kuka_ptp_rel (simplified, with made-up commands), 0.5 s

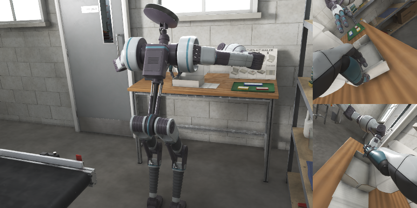R joints 99 56 -71 99 117 -58 -51, 712 -158 967, 3 24 -97, 13 96 24, 35, tips 73 128 92, 38 178 119, 6 189 125. L joints 94 41 -64 88 102 -72 -55, 751 114 897, 2 -4 -100, 6 100 -4, 21, tips 21 -34 153, 30 -82 154, 6 -70 144. Torso joints 414. Base. Camera -1723 -639 1519, 88 34 -33, 34 -94 -5

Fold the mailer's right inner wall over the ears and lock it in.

R: PTP_REL {A1 -0.15, A2 -0.57, A3 0.07, A4 -0.89, A5 -0.03, A6 -0.14, A7 -0.43}
L: PTP_REL {A1 0.02, A2 -0.03, A3 -0.02, A4 0.02, A5 -0.04, A6 0.00, A7 0.06}
L: GRIP(43.5)
L: SET_middle({middle_x -0.1, middle_y -4.8, middle_z 0.1})
